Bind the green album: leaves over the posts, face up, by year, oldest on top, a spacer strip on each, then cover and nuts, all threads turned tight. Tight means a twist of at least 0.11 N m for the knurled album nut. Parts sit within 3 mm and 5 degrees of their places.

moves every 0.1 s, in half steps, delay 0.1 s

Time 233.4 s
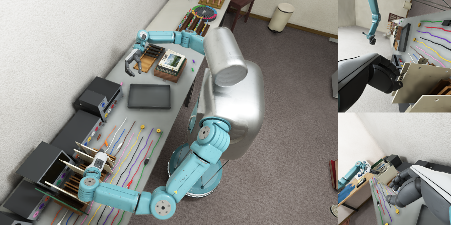C556 R465699443539536415408518465022t515529624i524565626m507566625e538688508 L426732331456581538462521410014t515468624i524438625m507438625e504702280

L500522500
L500518500
L500510500
L500504500
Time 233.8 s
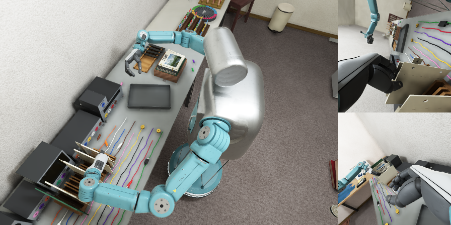C556 R465699443539536415408518465022t515529624i524565626m507566625e538688508 L426737331458583537463521410014t515468624i524438625m507438625e503703282

L500502500
Lt500498500i500502500m500503500
Lt500496500i500505500m500505500
Lm500505500
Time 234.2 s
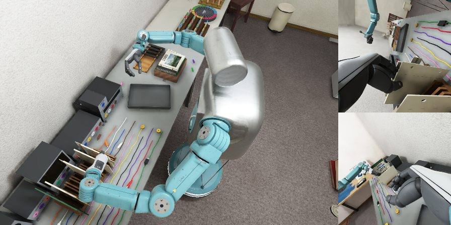C556 R465699443539536415408518465022t515529624i524565626m507566625e538688508 L426737331457583537463521410013t515467624i524439625m507439625e503704282

Lt500496500i500505500m500505500
Lt500496500i500505500m500505500
Li500505500m500505500
Lt500501500i500505500m500500499
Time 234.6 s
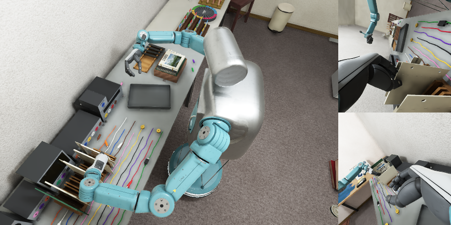C556 R465699443539536415408518465022t515529624i524565626m507566625e538688508 L426737331457583537463521410004t515463625i524445626m507444626e503704282

Lt500494498i499502499m499503498
Lt501487495i498504497m499506496
Lt502482493i498505497m499508496
Li498506497
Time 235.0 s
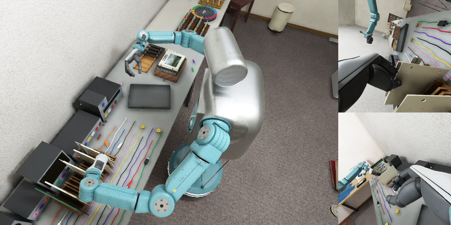C556 R465699443539536415408518465022t515529624i524565626m507566625e538688508 L426737331457583537463521410001t515462624i524447625m506445625e503704282

Lm500508496
Lt502485495
Lm499509496
hold
L500498500
L500488500
L500472500
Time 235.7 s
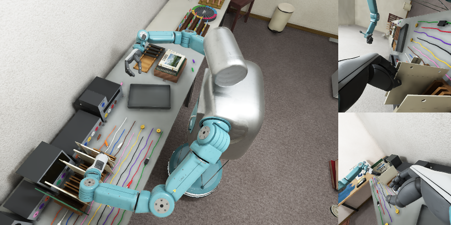C556 R465699443539536415408518465022t515529624i524565626m507566625e538688508 L426737331457583537463521410001t515461624i523447625m506445625e503704282

L500450500e496476488
L500428500
L501410502
L502398504500502500500
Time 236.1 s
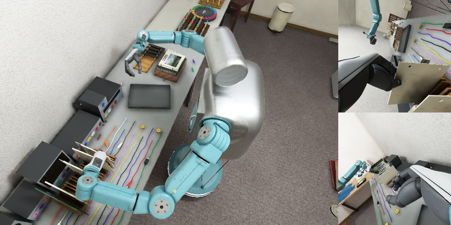C556 R465698443539536415408518465022t515529624i524565626m507566625e538688508 L426727331458583537463521410001t515461624i523446625m506445625e503699280

L507394508503504501500
L511398512503504501500
L520412521504508500500
L530428534505512502500
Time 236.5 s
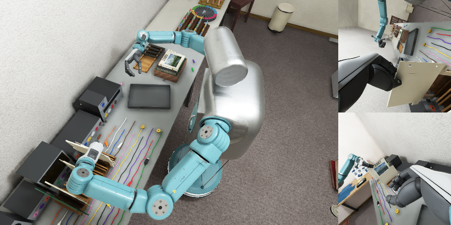C556 R465699443539536415408518465022t515529624i524565626m507566625e538688508 L428706333458582538461522411000t515461624i523446625m506446625e500692279

L543452550509518504500e499496498
L553474560514522504500e505508497
L562494569514526504500
L568504575516528505500
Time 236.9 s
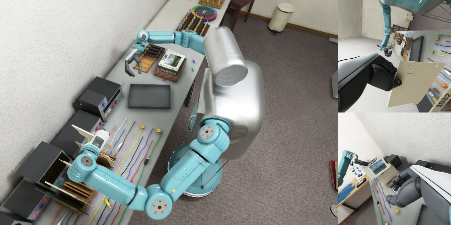C556 R465699443539536415408518465022t515529624i524565626m507566625e538688508 L436694343462579548450526417000t515461624i523446625m506446625e499691279

L569510577516528505500
L569512577516528505500
L569512577515528506500t500485494
L567512577515528506500
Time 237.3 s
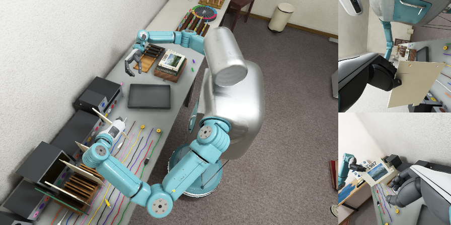C556 R465699443539536415408518465022t515529624i524565626m507566625e538688508 L451696359470572563434532432000t515461624i523446625m506446625e500698281

L567510577515528503500e495532532
L568510579515528503500e492532536
L570512578515528506500e492534543
L566512576515528506500e493536549
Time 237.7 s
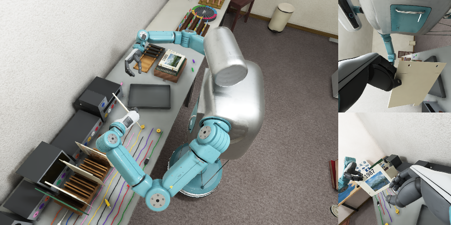C556 R465699443539536415408518465022t515529624i524565626m507566625e538688508 L466698376482563575420536451000t515461624i523446625m506446625e499706288

L559510568514526504500e492530548
L552508558511522503500
L536506542508514502500
L521502527505510502500
